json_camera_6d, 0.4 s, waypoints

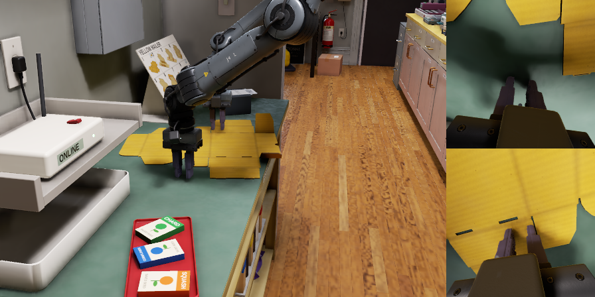R -19 -80 1682, 1 94 35, -99 -3 10, 22. L -106 64 1305, 1 93 36, 95 10 -30, 22. Base. Camera 1350, 0 -93 -36
{"right": {"position": [-0.019, -0.080, 1.682], "rotation": [-0.107, 0.352, -0.930, -0.994, -0.025, 0.105], "gripper": 0.022}, "left": {"position": [-0.106, 0.064, 1.305], "rotation": [0.312, -0.342, 0.887, 0.950, 0.101, -0.296], "gripper": 0.022}, "base": [0.000, 0.000, 0.000]}

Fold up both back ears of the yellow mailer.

{"right": {"position": [-0.034, -0.089, 1.705], "rotation": [-0.033, 0.355, -0.934, -0.999, 0.003, 0.037], "gripper": 0.022}, "left": {"position": [-0.091, 0.055, 1.329], "rotation": [0.241, -0.350, 0.905, 0.970, 0.073, -0.230], "gripper": 0.022}, "base": [0.000, 0.000, 0.000]}
